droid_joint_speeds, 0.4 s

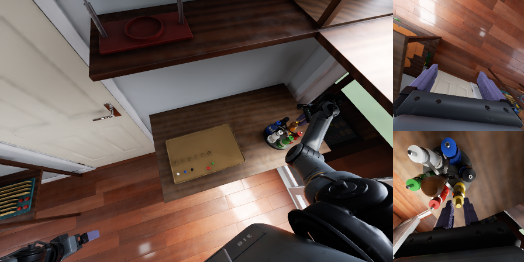R joints 12 31 68 59 -4 -92 57, 231 -784 176, 0 0 -100, 82 -57 0, 26. L joints 11 85 -35 119 -71 -16 119, 301 437 252, 0 0 -100, 0 100 0, 94. Torso joints 772. Base. Head -31 66. Camera 211 -31 942, 35 -22 -91, -52 -85 0

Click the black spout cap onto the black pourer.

[-0.01, -0.06, -0.07, 0.22, 0.48, -0.16, -0.47, 0.64, 0.00, 0.00, 0.00, 0.00, 0.00, 0.00, 0.00, 0.00, -0.001, 0.000, 0.000, 0.000, 0.00, 0.00]
